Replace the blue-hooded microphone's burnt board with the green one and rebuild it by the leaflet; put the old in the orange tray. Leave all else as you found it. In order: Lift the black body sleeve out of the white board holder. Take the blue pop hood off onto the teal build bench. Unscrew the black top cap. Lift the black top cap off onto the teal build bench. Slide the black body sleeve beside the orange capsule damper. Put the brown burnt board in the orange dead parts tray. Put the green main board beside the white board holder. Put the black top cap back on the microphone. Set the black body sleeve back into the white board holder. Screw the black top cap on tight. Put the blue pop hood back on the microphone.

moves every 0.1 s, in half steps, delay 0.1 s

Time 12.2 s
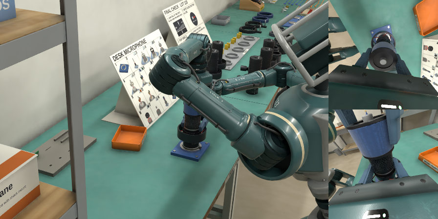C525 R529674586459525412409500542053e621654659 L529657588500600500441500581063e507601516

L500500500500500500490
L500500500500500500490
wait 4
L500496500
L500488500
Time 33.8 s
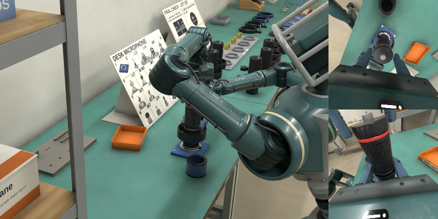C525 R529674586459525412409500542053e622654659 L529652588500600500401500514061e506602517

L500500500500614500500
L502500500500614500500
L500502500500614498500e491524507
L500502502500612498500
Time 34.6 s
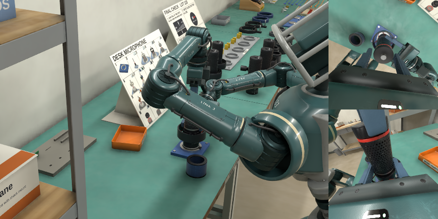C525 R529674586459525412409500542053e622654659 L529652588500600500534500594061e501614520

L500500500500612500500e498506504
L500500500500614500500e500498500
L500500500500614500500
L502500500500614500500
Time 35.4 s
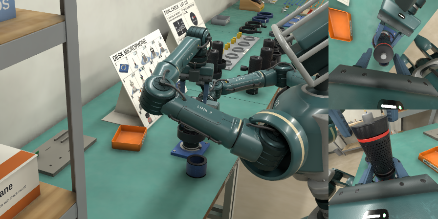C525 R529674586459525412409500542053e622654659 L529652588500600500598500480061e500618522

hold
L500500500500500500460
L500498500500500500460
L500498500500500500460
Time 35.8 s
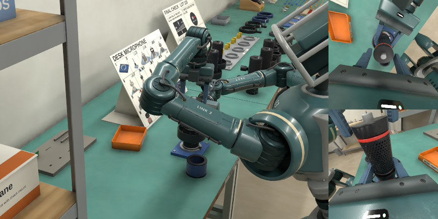C525 R529674586459525412409500542053e622654659 L529652588500600500598500478059e500618522

L500500500500500500490
L500500500500492500490
L500500500500452500490
L500500500500412500500
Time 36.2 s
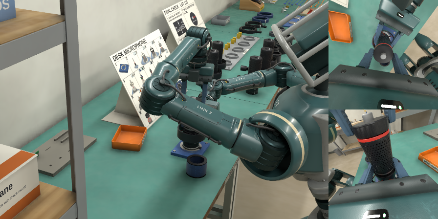C525 R529674586459525412409500542053e622654659 L529652588500600500598500480053e500618522

L500500500500392500500e507474491
L500500500500386500500
L500500500500386500500
L498500500498388500500
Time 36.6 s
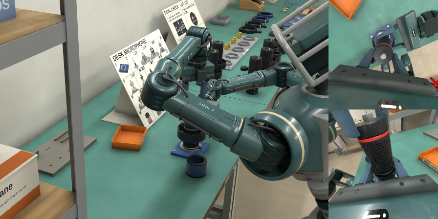C525 R529674586459525412409500542053e622654659 L529652588500600500586500550053e501614520

L498500500498386500500e509474491
L498500498498386502500
L500500498498386502500
L498500498498386502500e511474493
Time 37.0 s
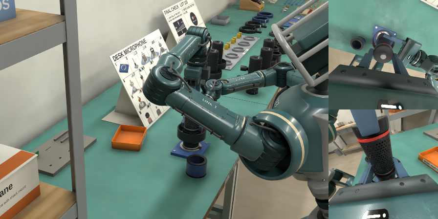C525 R529674586459525412409500542053e621654659 L529652588501600500521500598053e503609519

L498500498498386502500
L500500498498386500500
L500500498498388500500e518470495
L500500498498386500500
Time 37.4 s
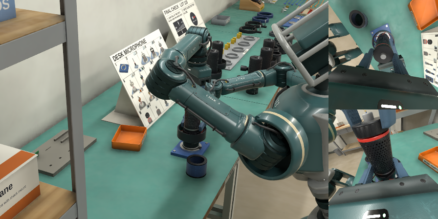C525 R529674586459525412409500542053e621653659 L529652588500600501441500581053e505604517

L500500498498386500500
L500502498498388500500e520472496
L500502498498388500500
L500502498498386500500
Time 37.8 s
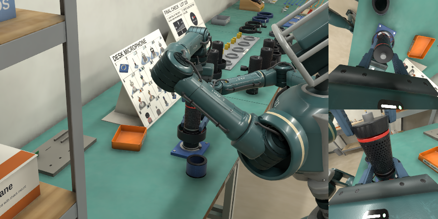C525 R529674585459525412409500542053e621654659 L529652588500600501401500511053e509598515

L500502498498386500500e526468498
L500502498498388500500
L502502498498386500500
L500502498498386500500
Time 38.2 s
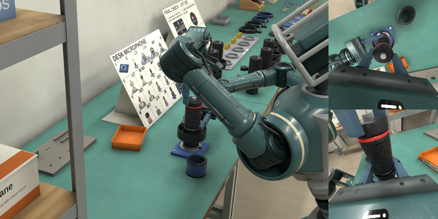C525 R529674585459525412409500542053e621654659 L529652588500600501425501434053e514591514

L500502498498388500500e536466503
L500502498496388500500
L500502498496386502500e525480506
L500502498496386502500e506494504
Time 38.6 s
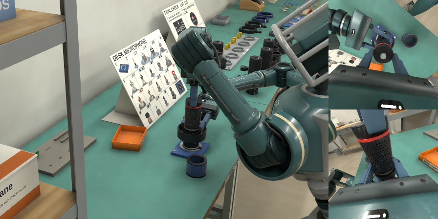C525 R529674586459525412409500542053e621654659 L529652588501600501499501400053e521585514

L500502498498388500500e508494503
L502502498498394500500
L502502500498432500500
hold
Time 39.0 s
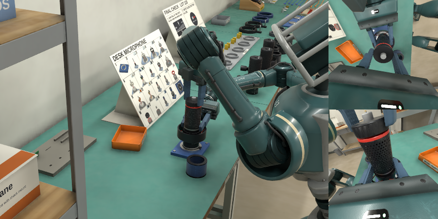C525 R529674586459525412409500542053e621654659 L529652588500600501572501431053e524582514

L500502500498496498500
hold
L500502500498502498514
L500502498498502500508
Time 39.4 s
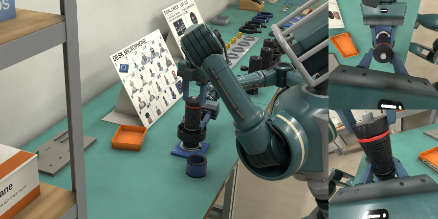C525 R529674586459525412409500542053e621654659 L529652588500600501580501440053e525581515

hold
hold
L500500502500508498500
L500500502500546498500
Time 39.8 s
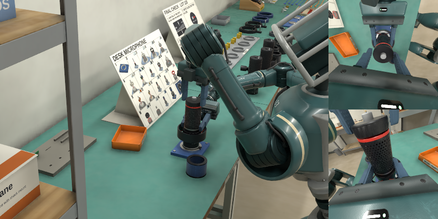C525 R529674586459525412409500542053e621654659 L529652588500600500579500439061e525581515

L500500500500588500500
L500500500502610500500
L500500500502614498500
L500500500500614498500
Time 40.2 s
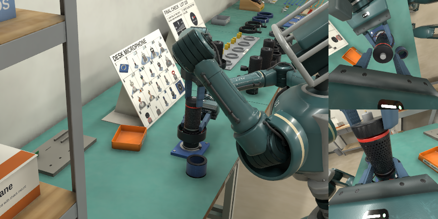C525 R529674586459525412409500542053e622654659 L529652588500600500527500404061e517588514

L500500500500612500500
L500500502500614500500e476526504
L500500500500614500500
L500500500500612498500
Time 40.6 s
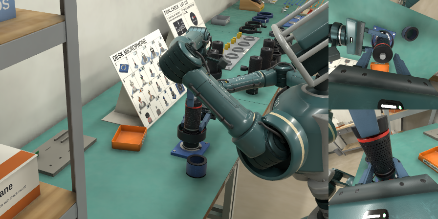C525 R529674586459525412409500542053e622654659 L529652588500600500456500410061e513593515

L500500500500612498500
L500500502502612500500e482526503
L500500500502614500500
L500500500500614498500
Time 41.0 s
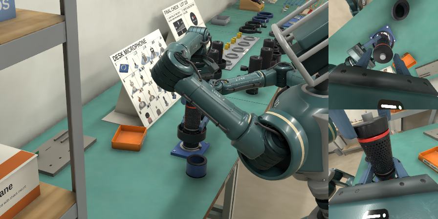C525 R529674586459525412409500542053e622654659 L529652588500600500401500483061e507601516

L500500500500612498500e487524507
L500500500500612500500
L500500500500612500500
L500502500500612500500
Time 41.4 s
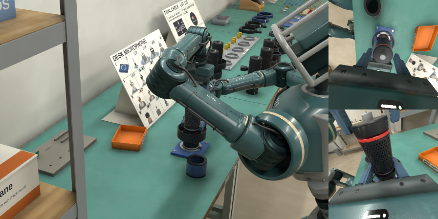C525 R529674586459525412409500542053e622654659 L529652588500600500415500553061e505605517

L500500500500612498500e491522507
L500500500500614498500
L502500500500614500500
L500500500502612500500
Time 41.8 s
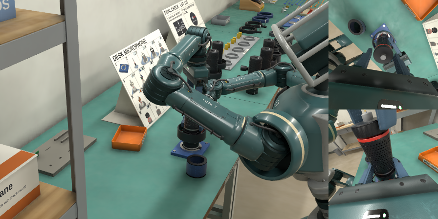C525 R529674586459525412409500542053e622654659 L529652588500600500482500598061e503610519

L500500500500614500500e493520507
L500500500500614500500
L502500502500612498500e500500502
L500500500500612500500
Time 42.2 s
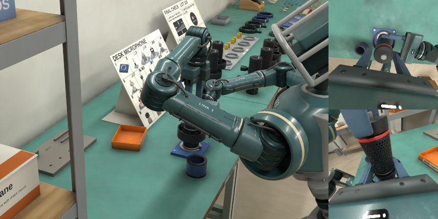C525 R529674586459525412409500542053e622654659 L529652588500600500561500579061e501615521

L500500500500614500500e498508504
L500502500500614500500
L500500500500604500500
L500500500500566500500
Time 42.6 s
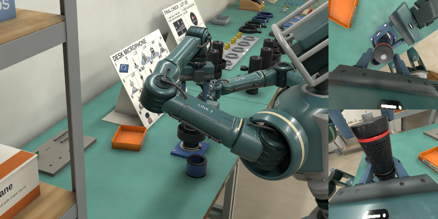C525 R529674586459525412409500542053e622654659 L529652588500600500600500508061e500617521

L500500500500526500500
L500498500
hold
L500500500500498500460
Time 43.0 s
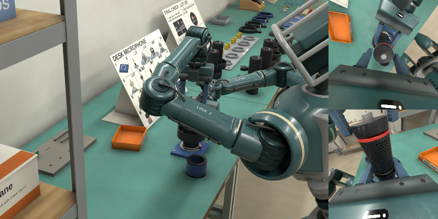C525 R529674586459525412409500542053e622654659 L529652588500600500597500478061e500619522

L500500500500500500460
L500500500500500500460
L500500500500500500490
L500500500500492500490
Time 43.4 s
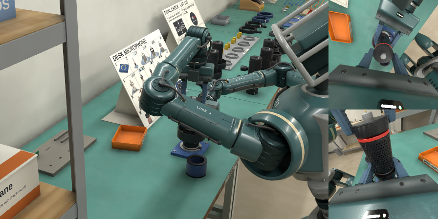C525 R529674586459525412409500542053e622654659 L529652588500600500598500478053e500619522

L500500500500454500490e504486496
L500500500500412500500
L500500500500390500500
L500500500498386500500e507476491
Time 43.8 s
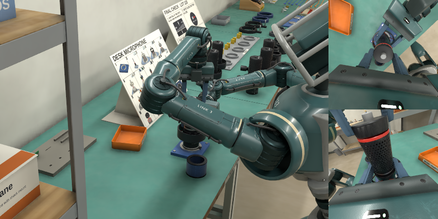C525 R529674586459525412409500542053e622654659 L529652588500600500599500510053e500617521

L498500500498386500500
L498500500500386502500
L498500500500386502500
L498500500498386502500e511472491
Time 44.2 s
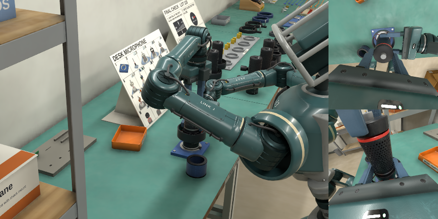C525 R529674586459525412409500542053e621654659 L529652588500600501550499586053e502611519

L498500498498386500500
L500500498498388500500
L500500498498386502500e513472493
L500502498498386502500
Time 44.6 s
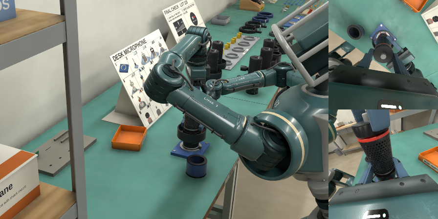C525 R529674586459525412409500542053e621654659 L529652588501600501469499595053e505606517

L500502498498388500500
L500502498498388500500e516472495
L500502498498388500500
L500502498498386500500
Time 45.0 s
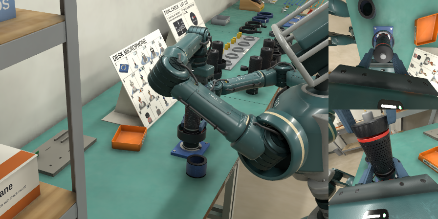C525 R529674585459525412409500542053e621654659 L529652588500600501414500551053e507601516

L500502498498386500500e522470496
L500502498498386500500
L500502498498388500500
L500502498498386500500e526468498
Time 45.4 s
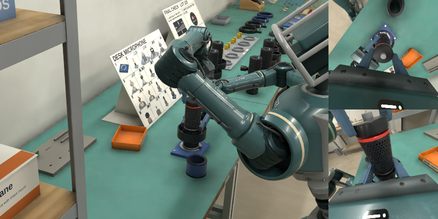C525 R529674585459525412409500542053e621654659 L529652588500600501405500470053e511595515

L500502498498386500500
L500502498498386500500
L500502498498388500500e534468501
L500502498498388502500
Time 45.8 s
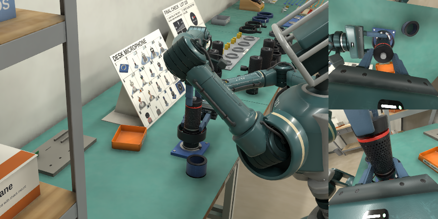C525 R529674585459525412409500542053e621654659 L529652588501600501459501409053e516589514

L500502498496386502500e528476504
L500502498496386500500e514488505
L500502498498386500500e508496503
L502502498498396500500
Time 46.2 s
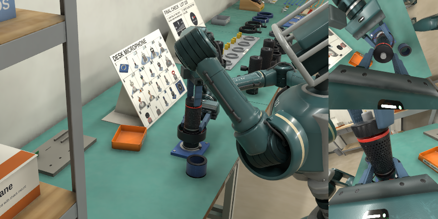C525 R529674586459525412409500542053e621654659 L529651588500600501540501408053e522584514

L500502500498434500500
hold
L500502500498496500500
hold
